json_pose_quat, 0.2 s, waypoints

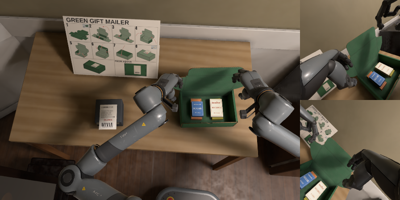R 567 -52 296, 22 6 -97, 92 33 23, 41, tips 17 16 124, 26 73 125, 6 73 125, -13 41 67. L 549 176 235, 5 -31 -95, -97 23 -12, 37, tips 16 -19 124, 26 -72 125, 6 -73 125, -13 -40 66. Base. Camera 145 216 1213, 34 5 -94, 12 -99 -2
{"right": {"position": [0.567, -0.052, 0.296], "rotation": [0.073, 0.572, 0.812, 0.088], "gripper": 0.041, "thumb": [0.017, 0.016, 0.124], "index": [0.026, 0.073, 0.125], "middle": [0.006, 0.073, 0.125], "ring": [-0.013, 0.041, 0.067]}, "left": {"position": [0.549, 0.176, 0.235], "rotation": [0.078, 0.606, -0.780, 0.139], "gripper": 0.037, "thumb": [0.016, -0.019, 0.124], "index": [0.026, -0.072, 0.125], "middle": [0.006, -0.073, 0.125], "ring": [-0.013, -0.040, 0.066]}, "base": [0.000, 0.000, 0.000]}

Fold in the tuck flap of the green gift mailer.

{"right": {"position": [0.593, -0.011, 0.321], "rotation": [0.088, 0.613, 0.778, 0.105], "gripper": 0.036, "thumb": [0.017, 0.021, 0.123], "index": [0.026, 0.071, 0.124], "middle": [0.006, 0.071, 0.124], "ring": [-0.013, 0.041, 0.066]}, "left": {"position": [0.583, 0.198, 0.247], "rotation": [0.115, 0.678, -0.709, 0.155], "gripper": 0.032, "thumb": [0.017, -0.023, 0.123], "index": [0.026, -0.070, 0.124], "middle": [0.006, -0.071, 0.124]}, "base": [0.000, 0.000, 0.001]}
